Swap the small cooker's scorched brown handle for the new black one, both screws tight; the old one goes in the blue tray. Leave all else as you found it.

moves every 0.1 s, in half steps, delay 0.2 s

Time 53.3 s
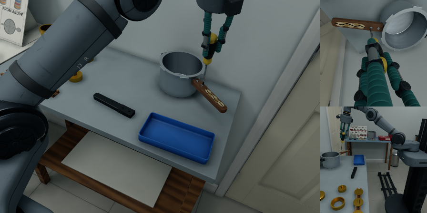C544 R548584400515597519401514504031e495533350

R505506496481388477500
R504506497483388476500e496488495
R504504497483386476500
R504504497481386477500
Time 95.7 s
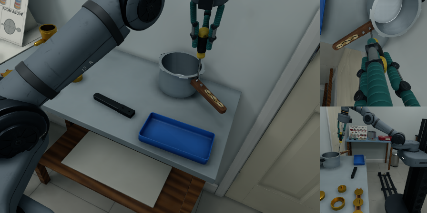C544 R543583405514597518434495575031e495539356

R498506499489412483500
R498506499484392478500
R500506500483390480500
R500506500481388479500
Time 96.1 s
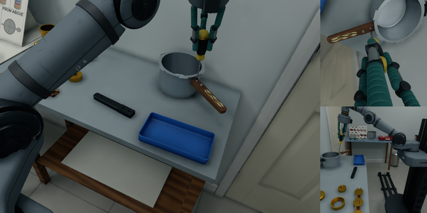C544 R543584404514597519410505544031e494539355

R500506500481388479500
R500506500483388480500
R500506500481388479500
R500504500483388480500
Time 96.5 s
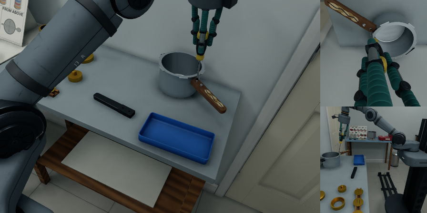C544 R543584405515597519410521463031e492533353

R500504500483388480500e500488491
R500504500484388478500
R500504500482390477500
R500504500481388479500
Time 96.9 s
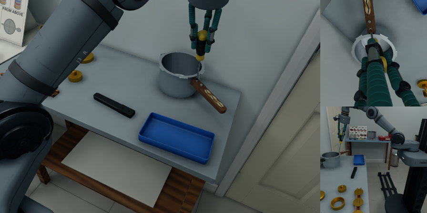C544 R543584405515597519472523407031e491529351

R503504499481388479500
R504504497483388480500
R501504498484388478500
R500504500482390477500
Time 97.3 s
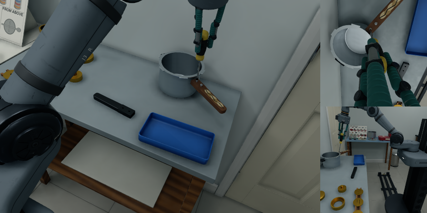C544 R543584405514597519554509416031e492525350

R502504501482390477500e507498499
R503504499483388480500
R503504499484388478500
R501504498482388477500
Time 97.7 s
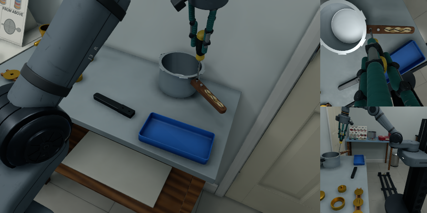C544 R543584405514597520598489483031e493523348

R500504500482390477500
R502504501482390477500
R503504499484388478500
R503504499483388480500
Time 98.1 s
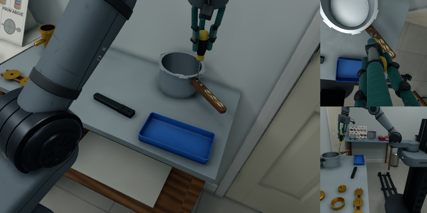C544 R543584405514597519575477562031e495521346

R503504499483396480500
R500504500488436487500
R500504500496476495500
hold
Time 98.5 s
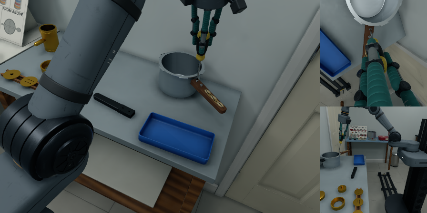C544 R543584405514597519506480598031e497521345

hold
R500494500
R500488500501510503500
R499488502506548510500
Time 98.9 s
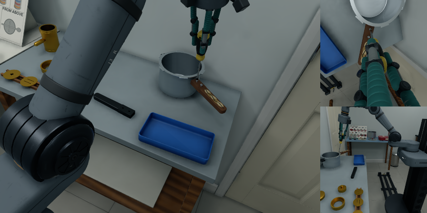C544 R543584405514597519501481598031e498521344

R500494500511588517500
R502498501515608519500e486502511
R499500502516612522500
R497498501516612522500
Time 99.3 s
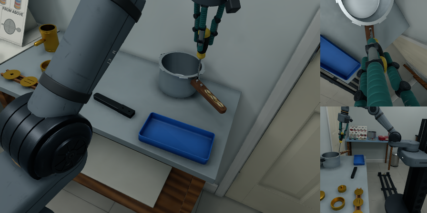C544 R543583405513597518545478587031e498522346

R500498500514612521500
R501500498516612522500
R502500501516612522500
R500500500516610522500
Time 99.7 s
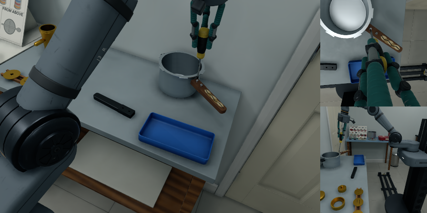C544 R543582405514597519596483521031e495523348

R500500500514612521500
R500500500514612521500e490516511
R500500500517612520500
R500500500517612520500
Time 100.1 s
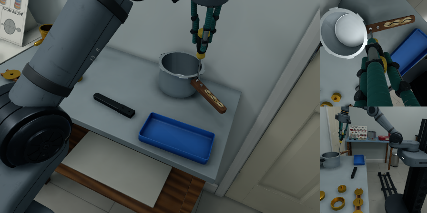C544 R543582405514597519581500441031e494524349

R500498500516610522500
R502498501516612522500
R500500500516612522500e500524513
R500500500516612522500
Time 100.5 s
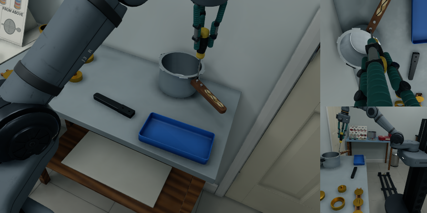C544 R543582405514597519510518402031e493527351

R497500501516612522500
R500500500514612521500
R501500498516612522500
R500500500516610522500
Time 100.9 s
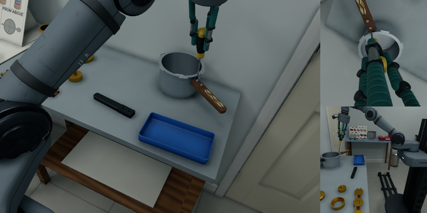C544 R543582405515597519432524431031e493532353

R500500500516610522500e512526513
R500500500515612523500
R500500500515612523500
R500500500514612521500e505508507
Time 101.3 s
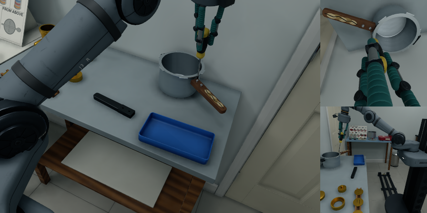C544 R543582405514597519401513507031e494536355

R500502500514604521500
R498506499510566512500
R499512497503516504500e493502496
R498512499493456492500e487482491
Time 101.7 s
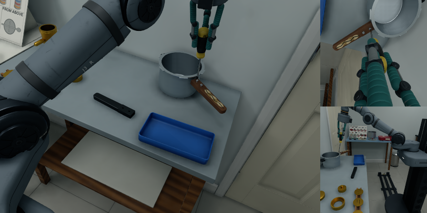C544 R543583405514597518435495575031e496540356

R498506499487412482500
R498506499483392480500
R500506500483388480500
R500506500483388480500
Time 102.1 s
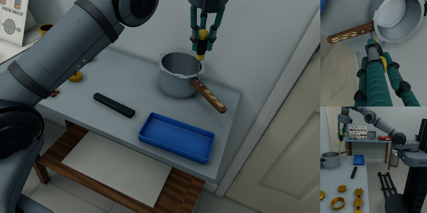C544 R543584405515597519411505544031e493537355

R500506500483388480500
R500506500481388479500
R500506500481386479500e498488495
R500506500483388480500
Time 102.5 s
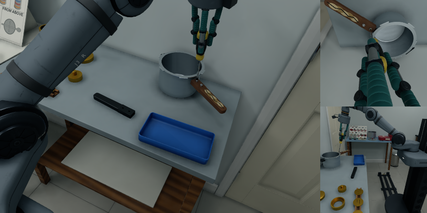C544 R543584405515597519410521463031e492532353

R500506500483388480500
R498506499481388479500
R499506497481386479500
R501506498481388479500
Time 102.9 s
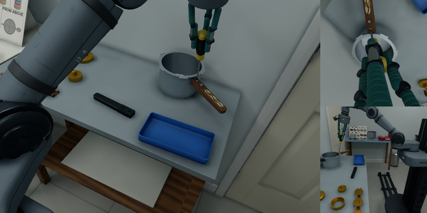C544 R543584405515597519471523407031e491529351

R501506498483388480500
R501506498483388480500e507494495
R501506498481388479500
R500506500482386477500
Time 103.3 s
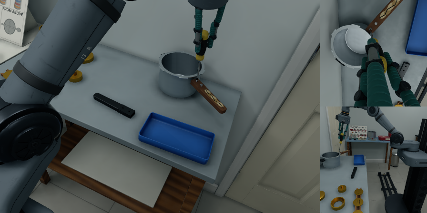C544 R543584405515597520553509415031e492525349

R500506500481386479500
R501504498483388480500
R501504498481388479500
R501504498482388477500
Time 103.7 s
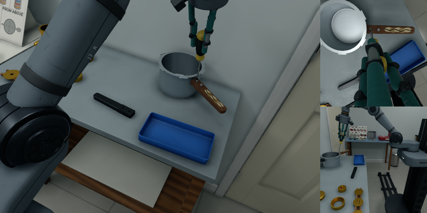C544 R543584405514597520598489483031e493523348

R500504500482390477500
R501504498483388480500
R501504498483388480500
R501504498483388480500
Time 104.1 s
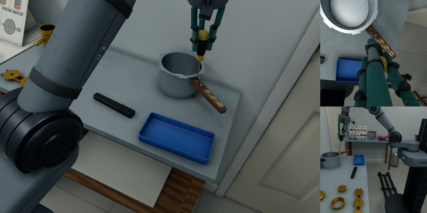C544 R543584405514597519575477562031e495521346

R500504500483396480500
R500504500488434487500
hold
hold
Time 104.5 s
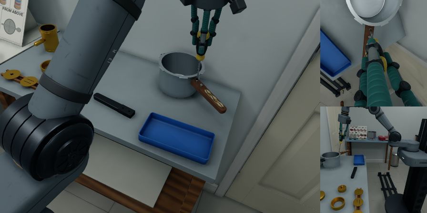C544 R543584405514597519506480598031e497520344

hold
R500494500
R498484499
R493470492
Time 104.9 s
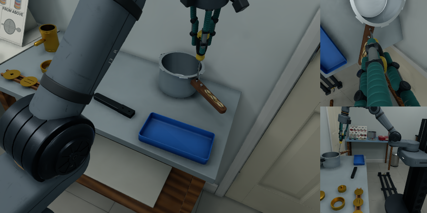C544 R543584405514597519501481598031e498520344

R484462483500502500500
R461464471500512500500
R436476463497522501500e434458471
R415500459493534501500e418460476
